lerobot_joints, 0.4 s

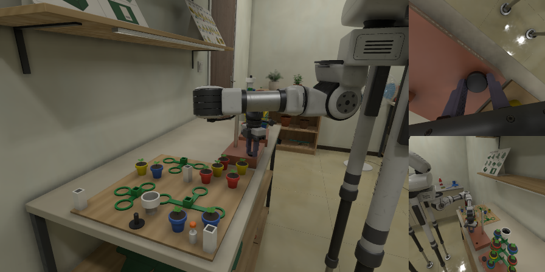R joints -30 89 100 136 98 83 23, 500 -202 59, -1 0 -100, -78 63 0, 33. Torso joints 639. Base. Camera 329 758 434, 37 -88 -30, -92 -39 1
{"j1.pos": -30.2, "j2.pos": 89.5, "j3.pos": 100.3, "j4.pos": 136.1, "j5.pos": 97.6, "j6.pos": 83.0, "j7.pos": 22.7, "grip.pos": 30, "t1.pos": 638.8, "forward.pos": 0.0, "left.pos": 0.0, "turn_left.pos": 0.0}

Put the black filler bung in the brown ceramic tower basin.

{"j1.pos": -29.9, "j2.pos": 90.4, "j3.pos": 100.6, "j4.pos": 136.0, "j5.pos": 97.0, "j6.pos": 82.2, "j7.pos": 39.1, "grip.pos": 24, "t1.pos": 638.4, "forward.pos": -0.2, "left.pos": -0.2, "turn_left.pos": 0.0}
